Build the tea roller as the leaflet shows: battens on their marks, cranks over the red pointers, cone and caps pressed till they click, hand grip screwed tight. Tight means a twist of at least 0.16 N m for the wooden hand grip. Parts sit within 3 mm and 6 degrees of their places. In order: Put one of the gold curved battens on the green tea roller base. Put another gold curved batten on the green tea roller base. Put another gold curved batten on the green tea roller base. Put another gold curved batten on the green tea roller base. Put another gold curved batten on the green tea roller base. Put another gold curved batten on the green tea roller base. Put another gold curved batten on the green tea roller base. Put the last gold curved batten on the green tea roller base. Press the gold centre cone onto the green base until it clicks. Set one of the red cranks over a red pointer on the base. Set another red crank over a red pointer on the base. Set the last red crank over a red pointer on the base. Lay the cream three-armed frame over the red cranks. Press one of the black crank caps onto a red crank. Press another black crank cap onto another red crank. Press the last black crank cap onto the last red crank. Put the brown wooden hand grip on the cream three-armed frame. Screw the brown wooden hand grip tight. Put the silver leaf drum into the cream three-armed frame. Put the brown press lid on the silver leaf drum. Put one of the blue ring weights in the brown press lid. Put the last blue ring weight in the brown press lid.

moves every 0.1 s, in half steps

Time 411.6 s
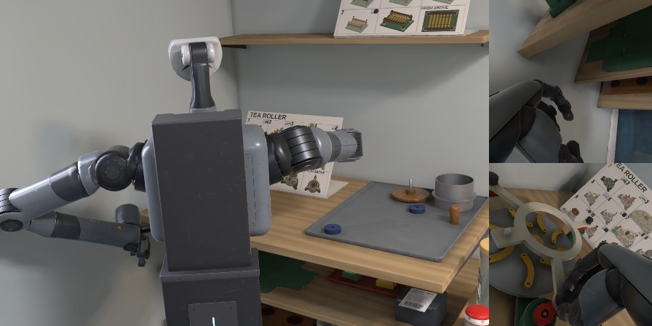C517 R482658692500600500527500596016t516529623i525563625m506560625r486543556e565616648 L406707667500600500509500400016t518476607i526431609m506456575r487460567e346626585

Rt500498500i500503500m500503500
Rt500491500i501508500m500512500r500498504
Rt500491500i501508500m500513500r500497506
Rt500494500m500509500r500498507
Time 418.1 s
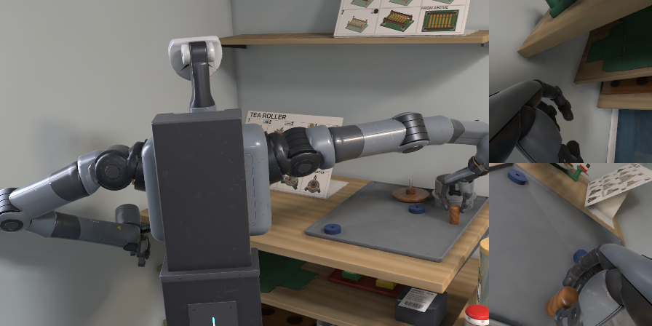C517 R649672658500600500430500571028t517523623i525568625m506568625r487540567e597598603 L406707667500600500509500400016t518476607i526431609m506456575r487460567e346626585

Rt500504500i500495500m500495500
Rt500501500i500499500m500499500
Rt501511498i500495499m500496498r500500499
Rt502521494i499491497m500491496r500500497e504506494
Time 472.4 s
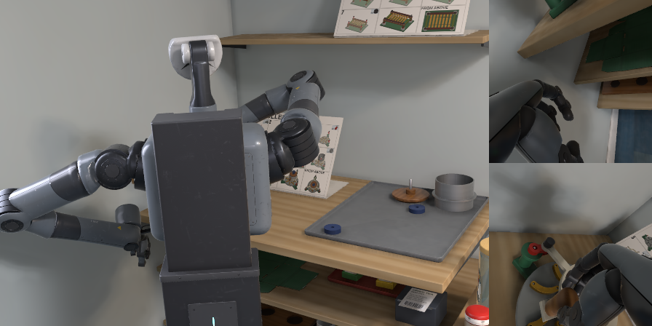C517 R452648710500600500493500600022t515526623i525564624m506564624r486542556e539576658 L406706667500600500509500400016t518476607i526431609m506456575r487460567e346627585

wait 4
R499510507
hold
hold
R497510508
Rt511528491m500491496
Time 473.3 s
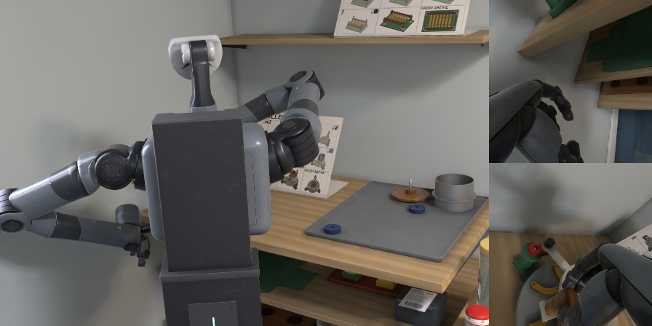C517 R452648710500600500493500600022t515526623i525563624m506563624r486542556e538576658 L406706667500600500509500400016t518476607i526431609m506456575r487460567e346627585

hold
hold
R506510499
R512510494
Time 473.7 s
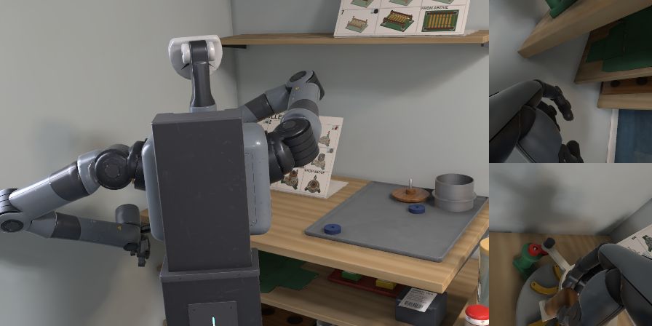C517 R452648710500600500493500600022t516526623i525564624m506564624r486542556e539576658 L406706667500600500509500400016t518476607i526431609m506456575r487460567e346627584

R512510494
hold
R510512497499504498500t509525491i499484495
hold
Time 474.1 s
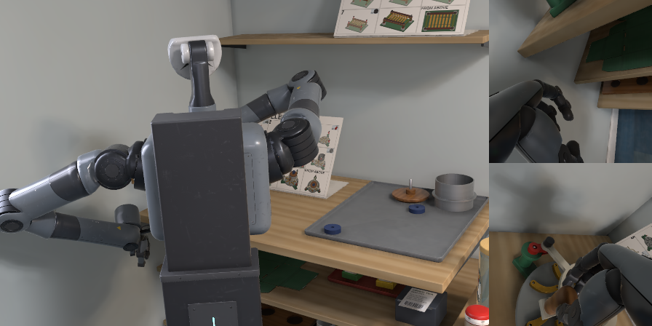C517 R453648709500600501493499600021t518528623i525566625m506565624r486542556e540575658 L406707667500600500509500400016t518476607i526431609m506456575r487460567e346626584

L501500502
hold
R510510497
R512510494
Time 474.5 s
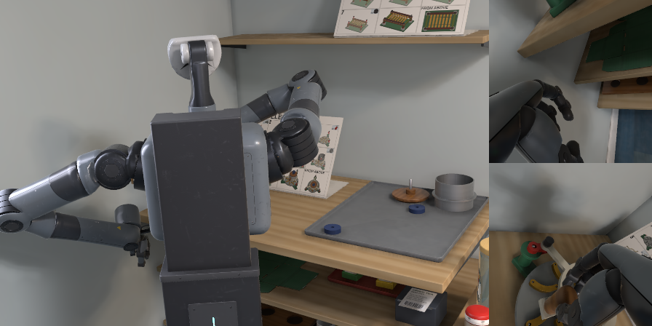C517 R453648709500600501493499600021t518528623i525567625m506564624r486542556e540575658 L406707667500600500509500400016t518476607i526431609m506456575r487460567e346627585

Rt507524492
hold
hold
R504512500
R503512501t505518494i499487496m500492497
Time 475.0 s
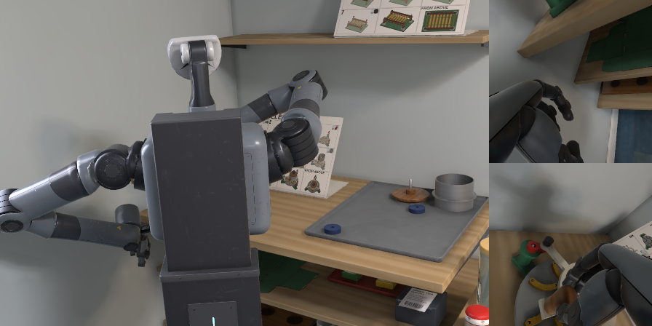C517 R454648709500600501493499600021t518528623i525567625m506564624r486542556e541575658 L406707667500600500509500400016t518476607i526431609m506456575r487460567e346627585

R503510501t502506499i500496499m500497499 L500500500
Rt500499500i500501500m500501500
Ri500501500m500502500 L500500500
R503510501t500499500i500502500m500503500
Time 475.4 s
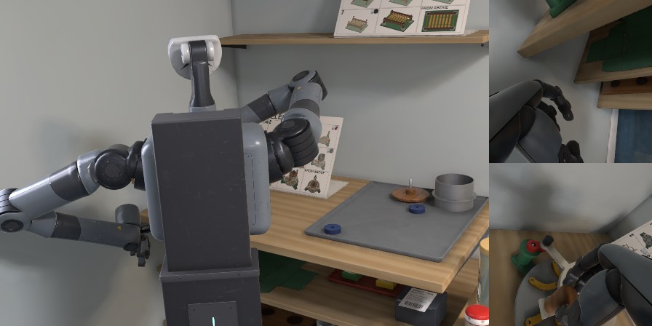C517 R454648709500600501494499600026t518526623i526570625m506566624r486542556e540576658 L406707667500600500509500400016t518476607i526431609m506456575r487460567e346626585

Rt500498500i500501500m500503500
Rt500495500i500504500m500506500r500499502
Rt500488500i501510500m500511501r500499505
Rm500510501r500499505
